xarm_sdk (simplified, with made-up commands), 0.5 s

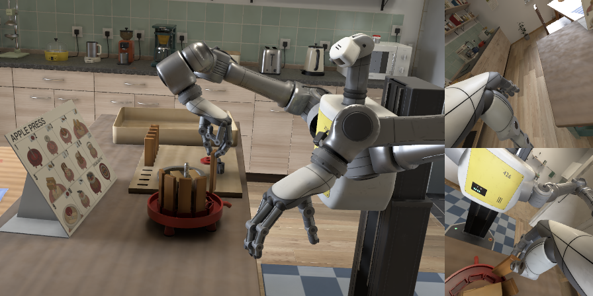R 450 125 224, -2 1 -100, -95 33 2, 6, tips 17 38 134, 26 60 135, 7 61 135, -11 46 61. L 342 576 211, 0 0 -100, -94 -34 0, 104, tips 9 10 133, 25 -112 135, 6 -113 135, -11 -113 131. Camera 507 1340 625, -6 -95 -31, -100 4 6
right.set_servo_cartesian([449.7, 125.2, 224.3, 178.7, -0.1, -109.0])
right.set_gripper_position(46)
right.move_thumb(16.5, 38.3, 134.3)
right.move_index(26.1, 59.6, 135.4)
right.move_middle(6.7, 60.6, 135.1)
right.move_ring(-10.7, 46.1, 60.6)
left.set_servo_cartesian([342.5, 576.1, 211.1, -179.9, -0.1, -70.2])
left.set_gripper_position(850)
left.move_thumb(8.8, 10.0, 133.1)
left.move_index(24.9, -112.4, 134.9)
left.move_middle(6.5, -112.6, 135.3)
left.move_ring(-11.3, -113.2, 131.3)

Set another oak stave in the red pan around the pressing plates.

right.set_servo_cartesian([456.9, 122.9, 192.9, 179.4, 0.1, -109.7])
right.set_gripper_position(0)
right.move_thumb(15.5, 59.2, 127.1)
right.move_index(23.4, 48.2, 130.7)
right.move_middle(5.8, 52.0, 131.0)
right.move_ring(-10.7, 45.4, 61.1)
left.set_servo_cartesian([342.5, 576.0, 211.1, -179.9, 0.0, -70.2])
